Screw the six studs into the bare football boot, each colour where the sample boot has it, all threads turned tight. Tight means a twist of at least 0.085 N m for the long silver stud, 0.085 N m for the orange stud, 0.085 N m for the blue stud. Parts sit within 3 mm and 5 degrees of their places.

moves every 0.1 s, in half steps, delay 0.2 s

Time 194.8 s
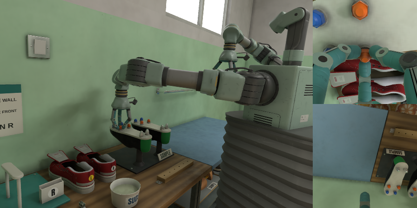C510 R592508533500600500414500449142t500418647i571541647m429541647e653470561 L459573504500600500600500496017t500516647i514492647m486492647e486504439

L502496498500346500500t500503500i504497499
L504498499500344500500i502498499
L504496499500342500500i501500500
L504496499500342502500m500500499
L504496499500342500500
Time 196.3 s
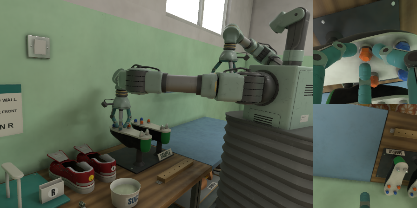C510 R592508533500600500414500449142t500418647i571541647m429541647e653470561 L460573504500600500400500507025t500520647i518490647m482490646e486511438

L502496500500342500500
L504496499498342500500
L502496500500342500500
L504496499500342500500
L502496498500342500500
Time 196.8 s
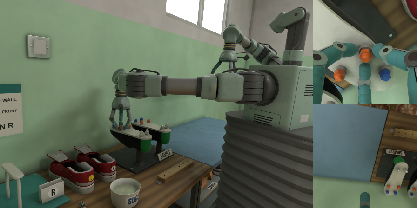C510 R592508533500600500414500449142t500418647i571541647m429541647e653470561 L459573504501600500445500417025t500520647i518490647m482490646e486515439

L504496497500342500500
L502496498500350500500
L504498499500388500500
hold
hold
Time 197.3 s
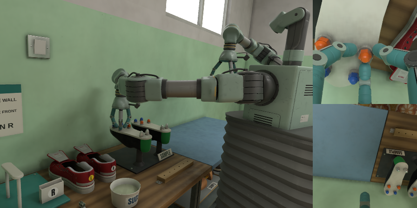C510 R592508533500600500414500449142t500418647i571541647m429541647e653470561 L459573504501600500534500406025t500520647i518490647m482490646e486518438

L504496499500490500500
hold
hold
hold
L502496500500506500500t500495500i496502500m503502500
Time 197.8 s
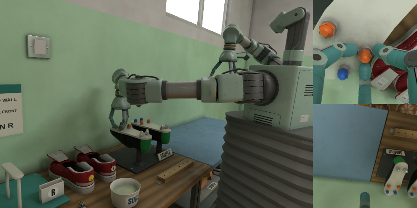C510 R592508533500600500414500449142t500418647i571541647m429541647e653470561 L459573504501600500552500414025t500520647i518490647m482490646e486519439

L502496500500514500500i495503500m504502500
L502496500500528500500t500494500i495503500
L502496500500546502500t500494500i495503500m504502500
L504496499500578502500t500499499i495503499m504502500
L504496499500610502500t500500499i495503499m504502500
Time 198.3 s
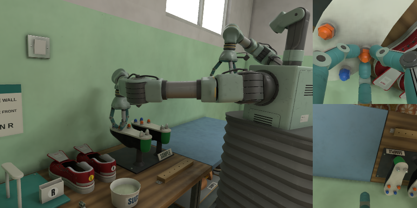C510 R592508533500600500414500449142t500418647i571541647m429541647e653470561 L459573504501600500541500409015t500515647i513493647m486492647e486518439

L504498499500634500500t500495498i496502498m503501498
L504498499500646500500t500491497i493505496m507503496
L504496497500650500500t500487495i489507493m512505493
L504496499500652500500i488508493m513506493
L504496499500652500500
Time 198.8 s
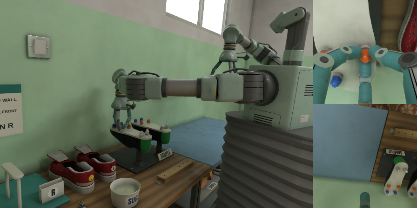C510 R592508533500600500414500449142t500418647i571541647m429541647e653470561 L459573504500600500460500408012t500514647i511493647m487493646e486515438

L504496499500652500500i489509493
L506496499500652500500
L506496499500652500500
L506496499500652500500
L506496499500654500500
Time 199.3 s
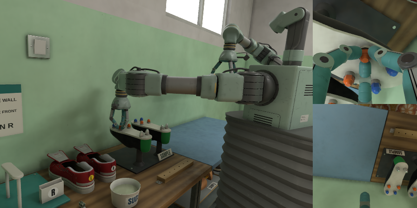C510 R592508533500600500414500449142t500418647i571541647m429541647e653470561 L459573504500600499400500496011t500514647i511493647m487493646e486512438

L506496497500654500500
L506496497500654500500
L506496497500652500500
L506496497500652498500
L506496497500652498500
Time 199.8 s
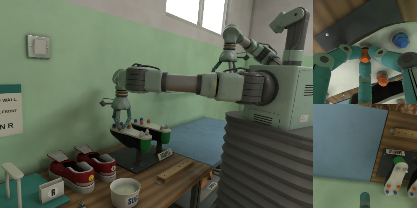C510 R592508533500600500414500449142t500418647i571541647m429541647e653470561 L459573504499600500444500583011t500514647i511494647m488493646e486509438

L506496497500652498500
L506496497500652500500
L506496497500652500500
L506496497500652500500
L503496495500652500500
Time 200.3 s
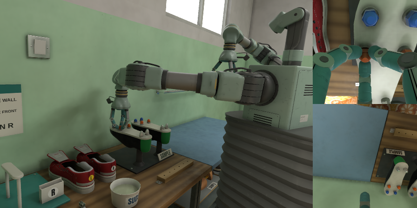C510 R592508533500600500414500449142t500418647i571541647m429541647e653470561 L459573504499600500541500591011t500514647i512494647m488493646e486506438

L504496497500652500500
L504496497500652500500
L504496497500652500500
L504496497500644500500i488509492m510507494
L504496497500608500500
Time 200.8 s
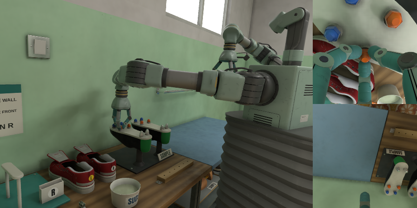C510 R592508533500600500414500449142t500418647i571541647m429541647e653470561 L459573504500600501597500523011t500513647i512494647m488493646e486504438

hold
hold
hold
hold
hold
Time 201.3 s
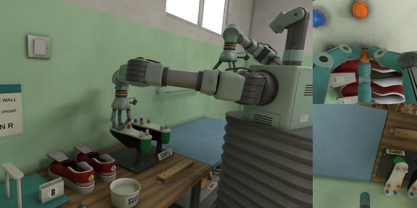C510 R592508533500600500414500449142t500418647i571541647m429541647e653470561 L459573504500600501597500477011t500513647i512494647m488493646e486503439

L504496497498492500500t500492496i491507494m508506495
L504496497498478500500t500497499i497502499m503502499
L504496497498438500500t500501500i501500500m499500500
L504496497500398500500t500502500i502499500m498499500
L504496497500366500500t500503500i502498500m497499500
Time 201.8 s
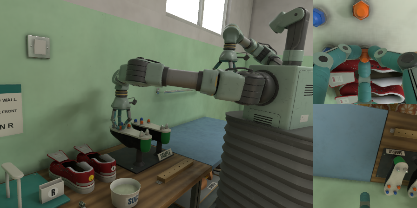C510 R592508533500600500414500449142t500418647i571541647m429541647e653470561 L459573504500600500599500487013t500514647i513493647m488492646e486503439

L504498497500350502500t500504500i503497500m496498500
L504498497500344502500t500506499i503496499m495498500
L504498497500342500500t500504499m497499500
L504496499500342500500i501499499
L504496499500342500500
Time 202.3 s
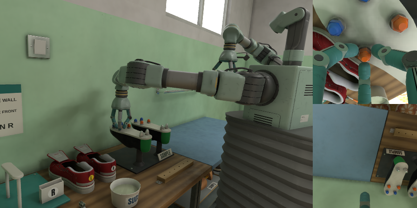C510 R592508533500600500414500449142t500418647i571541647m429541647e653470561 L459573504500600500568500573025t500521647i517490646m483490646e486505438

L504496499500342500500
L504496499500342500500
L504496499500342500500
L504498499498342500500
L504496499498340500500
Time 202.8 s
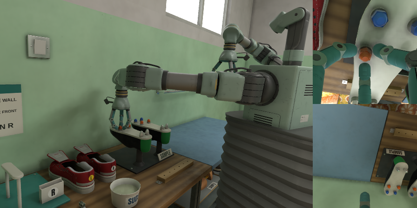C510 R592508533500600500414500449142t500418647i571541647m429541647e653470561 L459573504500600500470500595025t500521646i518490646m483490646e486508438

L504498499498340500500
L504496499500340500500
L502496500500350502500
L502496500500388502500
hold
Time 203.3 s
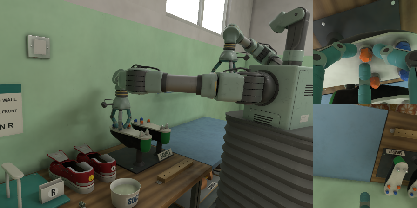C510 R592508533500600500414500449142t500418647i571541647m429541647e653470561 L459573504500600500402500521025t500521646i518490646m483490646e486511438

hold
L504496499500490500500
hold
hold
hold
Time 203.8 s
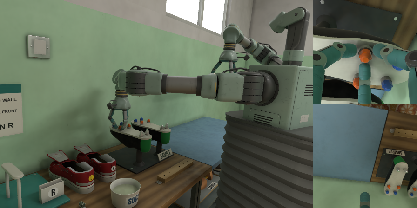C510 R592508533500600500414500449142t500418647i571541647m429541647e653470561 L459573504500600500400500492025t500521646i518490646m483490646e486512438

hold
hold
L504496497
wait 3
L504496499500506500500t500496500i497502500m504502500
L506498499500514500500
L506498499500528500500t500496500i497502500m504502500
L506496499500546500500t500496500i496502500m504503500
L504496497500576500500t500501500i496502500m504503500
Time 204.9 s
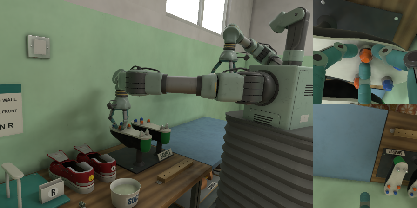C510 R592508533500600500414500449142t500418647i571541647m429541647e653470561 L460573504500600500400500496019t500518646i516491646m485491646e486512438

L504496497500604500500t500501500m504503500
L504498497500626500500i496502501m500500499
L504496497500636500500
L502496498500640500500t500498499i499501499m503500499
L502496498500642500500t500491497i492506494m512506495
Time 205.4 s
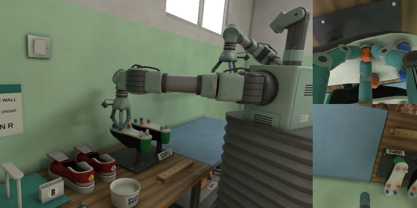C510 R592508533500600500414500449142t500418647i571541647m429541647e653470561 L460573504500600499415500552015t500519647i512493647m487494647e486510438

L502496500500642500500t500484493i484510488m520511489
L504496499502642500500t500481490i479513484m524514484
L504496499502642500500m522514485
L504496499502642500500t500485493i482511488m518513488
L504494499500642500500t500484492i479511486m519514487
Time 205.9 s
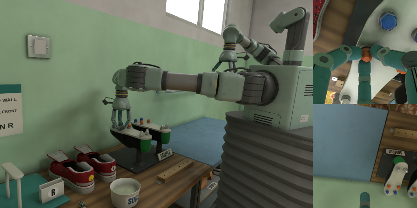C510 R592508533500600500414500449142t500418647i571541647m429541647e653470561 L459573504500600500492500600011t500516646i511494646m490494646e486507438

L504494499500638500500t500483491i478512485m520515486
L504494501500618500500m519515486
L506494501500596500500
L506494501500578500500
L508494499500570500500
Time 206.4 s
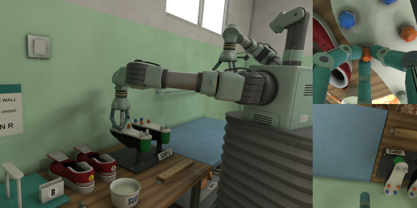C510 R592508533500600500414500449142t500418647i571541647m429541647e653470561 L459573504500600500572500569011t500516646i511494646m490494646e486505438

L508494499500566500500
L508494499500564500500
L508494499500564498500
L508494499500564498500
L508494499500564498500
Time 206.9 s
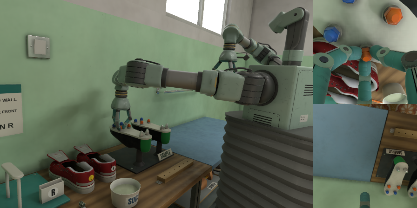C510 R592508533500600500414500449142t500418647i571541647m429541647e653470561 L459573504499600500596501529011t500516646i510493646m490494646e486504438

L508494499500562500500
L508494499500552500500
L508494497500540500500
L508494497500530500500i482517485m523513484
L508496497500524498500
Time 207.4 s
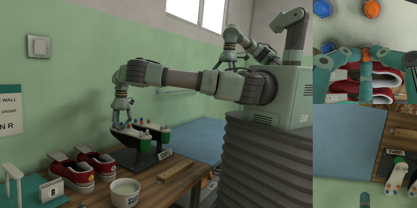C510 R592508533500600500414500449142t500418647i571541647m429541647e653470561 L459573504499600500599501487012t500516646i508490646m488496647e486503439

L508494499500522498500
L508494499500522498500i483519485m522511485
L510494498500532500500
L510494498500544500500
L510494498500556500500i484521484m523510485
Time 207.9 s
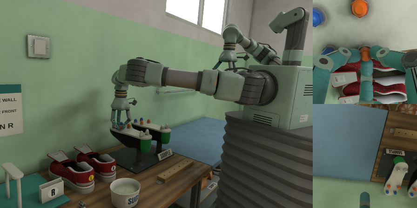C510 R592508533500600500414500449142t500418647i571541647m429541647e653470561 L458573504500600500595500470011t500516646i508490646m489497646e486503439

L510494498500558500500
L510494498500544498500t500485492i485523484m523508485
L510494498500526498500
Li487525485m523506486
Li488526485m523505487
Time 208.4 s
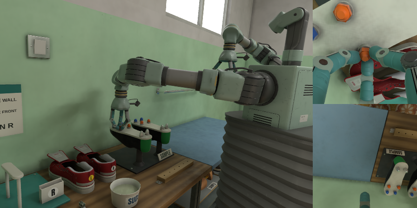C510 R592508533500600500414500449142t500418647i571541647m429541647e653470561 L458574504500600500582500442010t500515645i506488645m489498646e486502439

hold
L504496497500500500500t499484492i489527485m523504487
Li489528484m524503487
hold
L506496499
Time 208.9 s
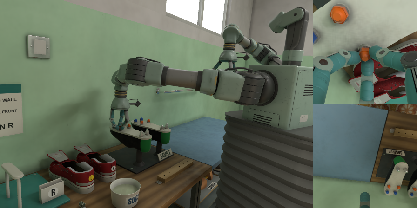C510 R592508533500600500414500449142t500418647i571541647m429541647e653470561 L458574504500600500580500441010t500515646i506489645m489498646e486503439

Lt499483491i489528484m523502488
Lt499485492i487524485m520505489
L506490499t500493497i493511495m509502496
L506482499498498500500t500501500i501500500m500499500
L506462497498496500500t500502500i502499500m499499500
L508434497500496500500t500503500i503499500m498498500e505458507
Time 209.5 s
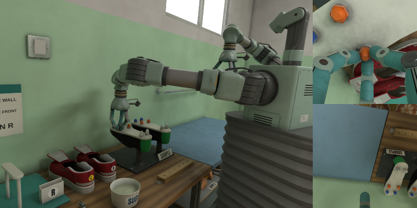C510 R592508533500600500414500449142t500418647i571541647m429541647e653470561 L458573504500600500581500441013t500516646i507487646m488497646e486502439

L519404489500496500500t500504500i504499500m497498500e507436495
L533382477500496500500t500512500i514496500m487491500
L551374462500496500500t500520501i521493501m481487501
L567378449500496500500t500517500i520494501m482487500
L569398447500496500500t500510500i514496501
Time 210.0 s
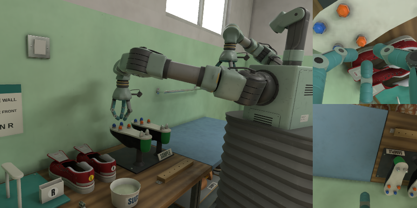C510 R592508533500600500414500449142t500418647i571541647m429541647e653470561 L462556502500600500582500443033t500528646i518485646m479490646e487491435

L562418454500496498500
L543446467i503500500m498498500
L527468482498498498500
Li501500500
hold
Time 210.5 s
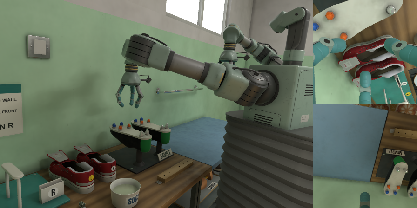C510 R592508532500600500414500449142t500418647i571541647m429541647e653470561 L472541494500600500583500445059t500538646i532481647m467482646e488485424

hold
hold
hold
hold
hold
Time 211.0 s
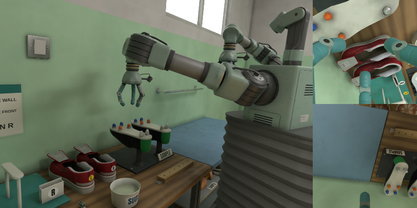C510 R592508533500600500414500449142t500418647i571541647m429541647e653470561 L473541493500600500583500445059t500538646i532481647m467482646e488484424

hold
hold
hold
hold
hold
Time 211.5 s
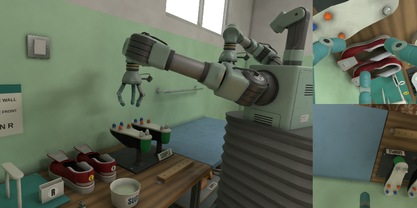C510 R592508533500600500414500449142t500418647i571541647m429541647e653470561 L473541493500600500583500445059t500538646i532481647m467482646e488484424

done
